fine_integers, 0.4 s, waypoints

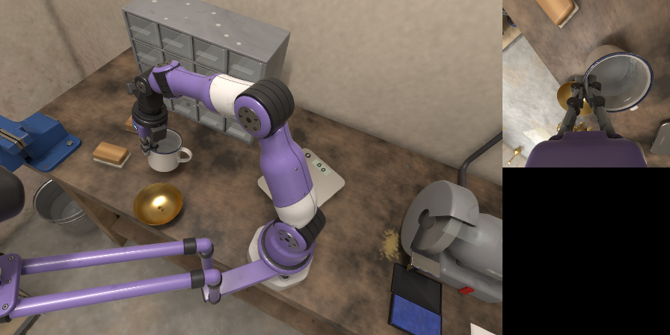R 313 232 1000, 8 19 -98, 32 -93 -16, 4. Camera -132 191 1525, 51 -28 -82, -34 -93 11
31260,23223,100041,-29205,-4721,-1617,450

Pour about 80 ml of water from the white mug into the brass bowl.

25754,28792,101451,-28613,-2312,-1500,0
